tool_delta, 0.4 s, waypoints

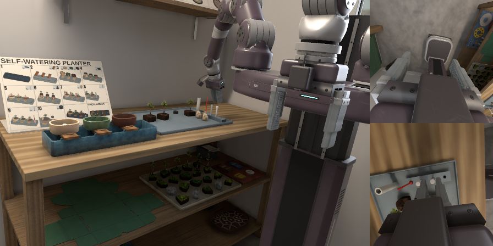R 202 264 1448, 29 93 24, 65 0 -76, 21. L 219 128 472, 0 100 0, -65 0 76, 94. Base. Camera 380, 3 27 96, 99 -10 0

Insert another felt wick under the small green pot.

R490501529501499500500 L500500500500500500500 B500500500
